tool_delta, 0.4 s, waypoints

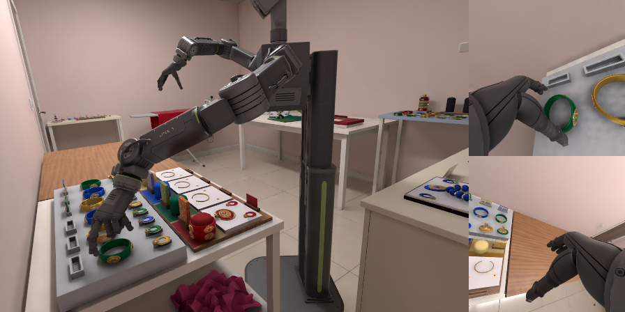R -298 3 1257, 0 100 0, -100 0 2, 81, tips 13 -10 103, 18 89 104, 3 90 105, -11 90 102, -24 88 86. L -299 334 536, 0 100 1, 45 -1 89, 81, tips 13 11 103, 20 -89 104, 5 -90 105, -8 -34 55, -18 -32 50. Base. Camera 378, -1 27 96, 100 5 0

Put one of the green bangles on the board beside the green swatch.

R500500500500500500500 L498498508501500500500t500500500i500500500m500500500r500500499l500500500 B500500500
